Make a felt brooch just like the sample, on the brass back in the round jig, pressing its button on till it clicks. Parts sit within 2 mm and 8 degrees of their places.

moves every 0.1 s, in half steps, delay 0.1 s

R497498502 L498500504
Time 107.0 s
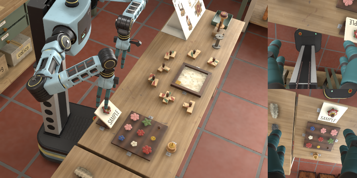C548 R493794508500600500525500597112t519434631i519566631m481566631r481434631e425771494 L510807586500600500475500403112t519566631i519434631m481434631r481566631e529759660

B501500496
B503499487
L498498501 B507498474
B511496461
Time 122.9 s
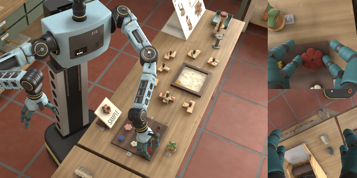C548 R425794474500600500580500560112t519434631i519566631m481566631r481434631e363770506 L549864485536590475443500418064t519540631i519460631m481472634r481529635e544786570

L556430515
L588442521
L614464525
L623482528
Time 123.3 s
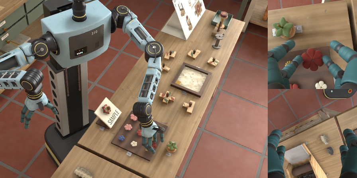C548 R425794474500600500580500560112t519434631i519566631m481566631r481434631e362770506 L558854487536590475443500418064t519540631i519460631m481472634r481529635e551781574

L619496526
L605504524
L576512518
L550518513
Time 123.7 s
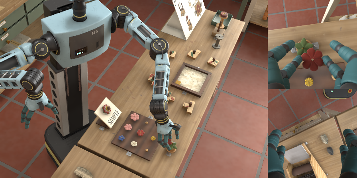C548 R425794474500600500580500560112t519434631i519566631m481566631r481434631e362770506 L577853490536590475443500418064t519540631i519460631m481472634r481529635e555782578

L524516509
hold
hold
L501500504
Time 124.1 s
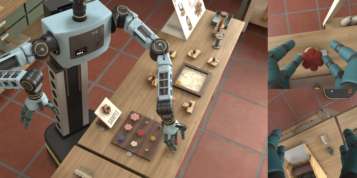C548 R425794474500600500580500560112t519434631i519566631m481566631r481434631e362770506 L581856491536590475443500418064t519540631i519460631m481472634r481529635e555783578

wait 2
L498502504
L496504505
L496506505
L498508504
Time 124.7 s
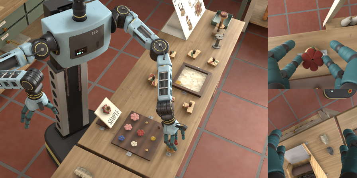C548 R425794474500600500580500560112t519434631i519566631m481566631r481434631e362770506 L581856491536590475443500418064t519540631i519460631m481472634r481529635e555783578

L500514503
L500520503
L500522503
L500518503
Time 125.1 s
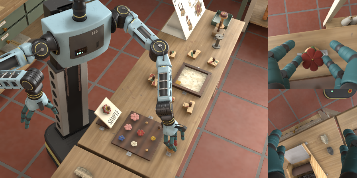C548 R425794474500600500580500560112t519434631i519566631m481566631r481434631e362770506 L581859491536590475443500418064t519540631i519460631m481472634r481529635e554785577

L501512504
hold
hold
hold
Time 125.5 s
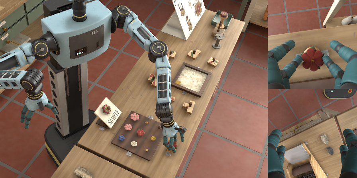C548 R425794474500600500580500560112t519434631i519566631m481566631r481434631e362770506 L581861491536590475443500418064t519540631i519460631m481472634r481529635e553786577

hold
Lt500497500i500503500m500492500r500507500
Lm500489500r500511500
Lm500488500r500512500
L500498503m500492499r500509499
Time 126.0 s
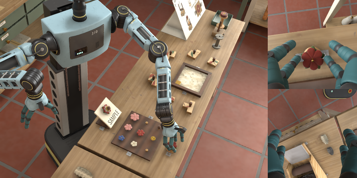C548 R425794474500600500580500560112t519434631i519566631m481566631r481434631e362770506 L581861491536590475443500418059t519538631i519462631m481464634r481537635e553786577

Lm500498498r500502498
Lm500499498r500501498
Lm500501498
Lm500502499r500499499
Lm500502499r500498499
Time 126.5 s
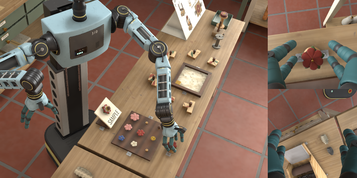C548 R425794474500600500580500560112t519434631i519566631m481566631r481434631e362770506 L581861491536590475443500418059t519537631i519463631m481463632r481538632e553786577

Lr500497499
Lr500498499
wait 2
L500482503
L496466505
L480448513
L456442525
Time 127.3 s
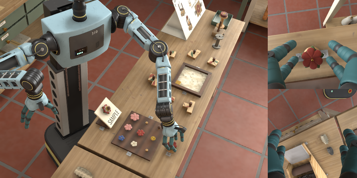C548 R425794474500600500580500560112t519434631i519566631m481566631r481434631e362770506 L581858491536590475443500418059t519537631i519463631m481463631r481537631e555784578

L424454539500504500500
L401470552500508500500e535464536
Re503506498 L384486559501512502500
L377496562501514502500
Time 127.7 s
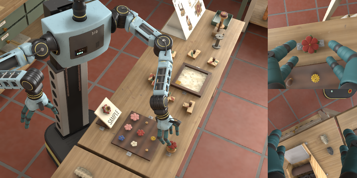C548 R425794474500600500580500560112t519434631i519566631m481566631r481434631e362770506 L569851496536589473441500419059t519537631i519463631m481463631r481537631e561778584

L375500564501516502500
L375500564501518502500
L375502564501518502500
L375504564503516500500
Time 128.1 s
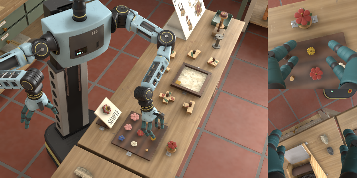C548 R425794474500600500580500560112t519434631i519566631m481566631r481434631e363770506 L550851506534589470434500425059t519537631i519463631m481463631r481537631e563776588

L378518561503514500500
L385536556501512502500
L411560544501510502500e479528476
L441576532e479536478
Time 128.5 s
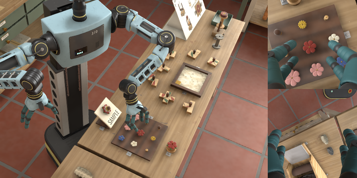C548 R425794474500600500580500560112t519434631i519566631m481566631r481434631e363771506 L531854515531590468429500430059t519537631i519463631m481463631r481537631e562779585

L467574520
L486560511
L495536506
hold
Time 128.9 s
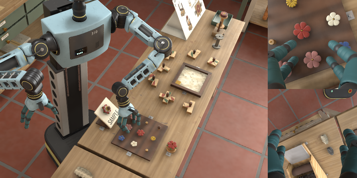C548 R425794474500600500580500560112t519434631i519566631m481566631r481434631e363771505 L525865517530590468427500431059t519537631i519463631m481463631r481537631e559784583

L500506503
hold
hold
hold
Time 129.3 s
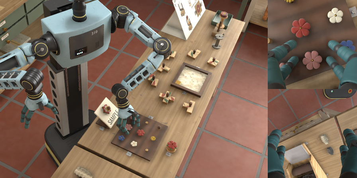C548 R425794474500600500580500560112t519434631i519566631m481566631r481434631e363771505 L525867518530590468427500432059t519537631i519463631m481463631r481537631e559784583

Lm500510500r500490500
Lm500506502r500494502
Lm500506502r500494502
Lm500506501r500494501
Lm500508500r500492500
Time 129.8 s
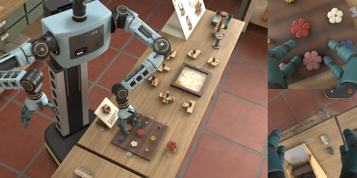C548 R425794474500600500580500560112t519434631i519566631m481566631r481434631e363771505 L525866518530590468427500432059t519537631i519463631m481470633r481530633e559784583

Lm500509500r500491500
Lm500508500r500491500
Lm500508500r500492500
Lm500509499r500491499
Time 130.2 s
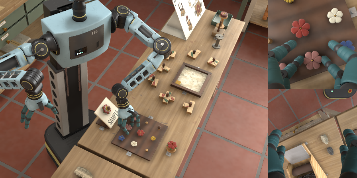C548 R425794474500600500580500560112t519434631i519566631m481566631r481434631e363771505 L525866518530590468427500432059t519537631i519463631m481475634r481525634e559784583

hold
Lm500509498
Lr500491498
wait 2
L500484503
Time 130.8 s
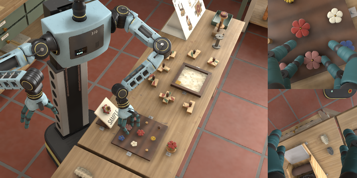C548 R425794474500600500580500560112t519434631i519566631m481566631r481434631e363771505 L525866518530590468427500432059t519537631i519463631m481476634r481525634e559784583

L504466502
L516438495500498500500
L535424486
L567430470500492500500
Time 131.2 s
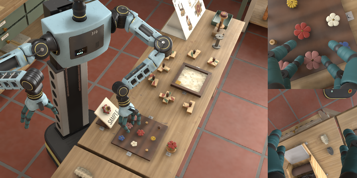C548 R425794474500600500580500560112t519434631i519566631m481566631r481434631e363771505 L527859517530590468428500431059t519537631i519463631m481476634r481525634e561780584

L598450457500488500500
L619472446500484500500
L628486441500482500500
L633494440499482498500
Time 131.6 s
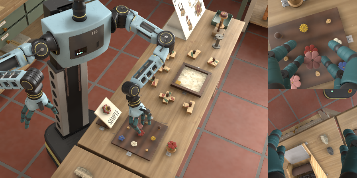C548 R425794474500600500580500560112t519434631i519566631m481566631r481434631e363771505 L543853509532590471433500426059t519537631i519463631m481476634r481525634e563777587

L634496442499482498500
L634498442497482500500
L634498442497484500500
L625500444497488500500
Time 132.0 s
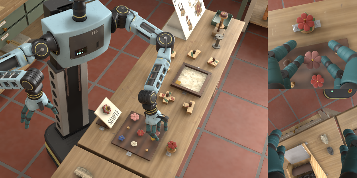C548 R425794474500600500580500560112t519434631i519566631m481566631r481434631e363771505 L564853499535590474440500420059t519537631i519463631m481476634r481525634e561779584

L613504450499492498500
L585512464
L558520477
L530518490
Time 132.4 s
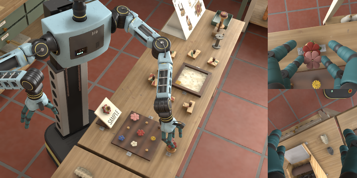C548 R425794474500600500580500560112t519434631i519566631m481566631r481434631e363771505 L580854492535590476443500418059t519537631i519463631m481476634r481525634e556782579

hold
hold
hold
hold
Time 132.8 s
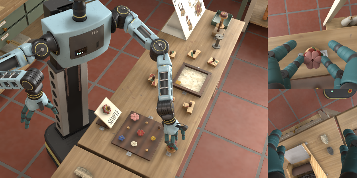C548 R425794474500600500580500560112t519434631i519566631m481566631r481434631e363771505 L581856491536590475443500418059t519537631i519463631m481476634r481525634e554783578

L497502502
L497504502
L497506502
L498508504
L500512503
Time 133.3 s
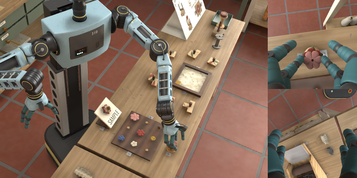C548 R425794474500600500580500560112t519434631i519566631m481566631r481434631e363771505 L581857491536590475443500418059t519537631i519463631m481476634r481525634e554784577

L500516503
L500516503
L501512504
L500508503
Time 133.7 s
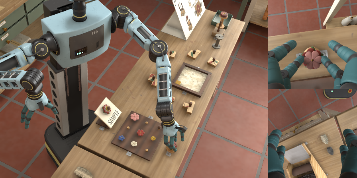C548 R425794474500600500580500560112t519434631i519566631m481566631r481434631e363771505 L581859491536590475443500418059t519537631i519463631m481476634r481525634e553785577

hold
hold
hold
Lt500495500i500505500m500492500r500507500
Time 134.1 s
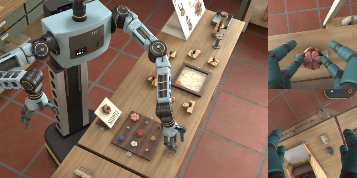C548 R425794474500600500580500560112t519434631i519566631m481566631r481434631e363771505 L581860491536590475443500418059t519537631i519463631m481476634r481525634e553785577

Lm500490500r500510500
L501500504i500504500m500490500r500510500
Lt500499500m500490500r500507500
Lm500497499r500501499
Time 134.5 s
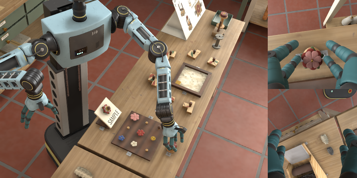C548 R425794474500600500580500560112t519434631i519566631m481566631r481434631e363771505 L581860491536590475443500418050t519533631i519467631m481466634r481534634e553785577

Lm500500498r500500498
Lm500501498
Lm500501498r500499498
Lm500502499
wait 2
L498480504
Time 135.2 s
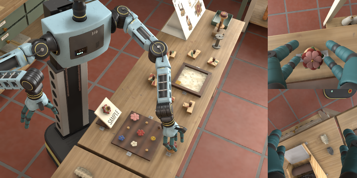C548 R425794474500600500580500560112t519434631i519566631m481566631r481434631e363771505 L581860491536590475443500418050t519533631i519467631m481467632r481533631e553785577

L494462505
L465448504
L429448506
L392462506
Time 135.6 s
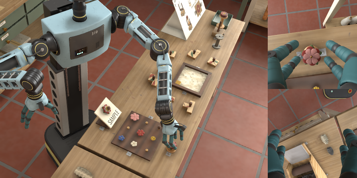C548 R425794474500600500580500560112t519434631i519566631m481566631r481434631e363771505 L577854491536590475443500418050t519533631i519467631m481467632r481533631e555781578

L369478508
L357492510
L352500509e474490475
Re500498500 L352510509
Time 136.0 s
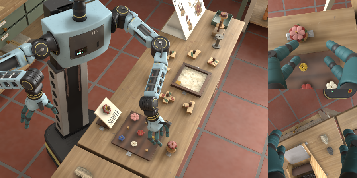C548 R425794474500600500580500560112t519434631i519566631m481566631r481434631e363771506 L556851492536590475443500418050t519533631i519467631m481467632r481533631e554779577

L357526510
L383554508
L415576506
L451578504
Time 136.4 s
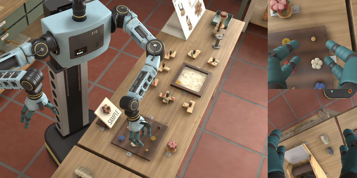C548 R424794474500600500580500560112t519434631i519566631m481566631r481434631e363770506 L536858492537590475443501418050t519533631i519467631m481467632r481533631e547782571

L476566505
L492542506
L498520504
hold
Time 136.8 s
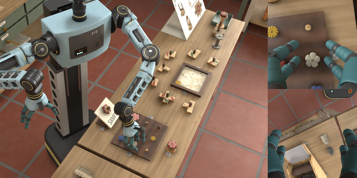C548 R425794474500600500580500560112t519434631i519566631m481566631r481434631e363770506 L533866493536590476443500418050t519533631i519467631m481467632r481533631e544787570

hold
hold
Lm500509500r500491500
Lm500505502r500495502
Lm500505502r500495502
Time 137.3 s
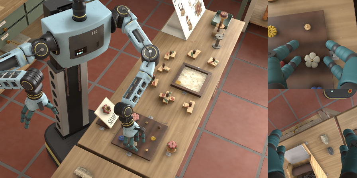C548 R425794474500600500580500560112t519434631i519566631m481566631r481434631e363770506 L533867493536590475443500418050t519533631i519467631m481472632r481528632e544787570

Lm500506501r500495501
Lm500508500r500493500
Lm500509500r500492500
Lm500509499r500492500
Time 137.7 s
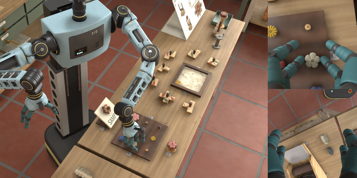C548 R425794474500600500580500560112t519434631i519566631m481566631r481434631e363770506 L533866493536590475443500418050t519533631i519467631m481478633r481522633e544787570

Lm500509499r500492499
Lm500510498r500491499
Lr500491498
hold
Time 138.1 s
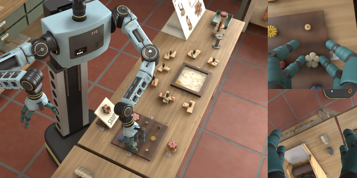C548 R425794474500600500580500560112t519434631i519566631m481566631r481434631e363770506 L533866493536590475443500418050t519533631i519467631m481480634r481521634e544787570

Lr500491498
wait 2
L501486504
L502468503
L517440502
L536422501
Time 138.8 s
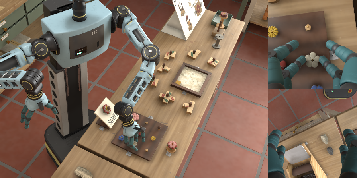C548 R425794474500600500580500560112t519434631i519566631m481566631r481434631e363770506 L533864493536590475443500418050t519533631i519467631m481480634r481521634e546785570

L570430500
L602448499
L626470498
L639486498
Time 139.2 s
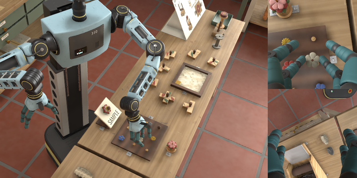C548 R425794475500600500580500560112t519434631i519566631m481566631r481434631e363770506 L544854492536590475443500418050t519533631i519467631m481480634r481521634e552780574

L643494498
L642496499
L633500498
L620504500
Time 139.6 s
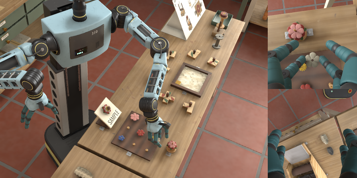C548 R425794474500600500580500560112t519434631i519566631m481566631r481434631e362770506 L566853491536590476443500418050t519533631i519467631m481480634r481521634e555780578

L590512500
L560520503
L530516503
hold
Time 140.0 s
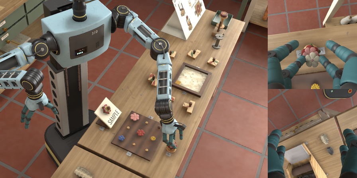C548 R425794474500600500580500560112t519434631i519566631m481566631r481434631e362770506 L580855491536590476443500418050t519533631i519467631m481480634r481521634e554783577

L502504503
hold
hold
hold
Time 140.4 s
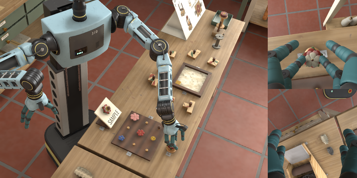C548 R425794474500600500580500560112t519434631i519566631m481566631r481434631e362770506 L581856491536590475443500418050t519533631i519467631m481480634r481521634e554783577

L500500503
L498502504
L498506504
L498508504
L500512503
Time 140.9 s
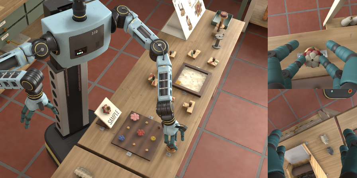C548 R425794474500600500580500560112t519434631i519566631m481566631r481434631e362770506 L581857491536590475443500418050t519533631i519467631m481480634r481521634e554783577

L500514503
hold
hold
hold
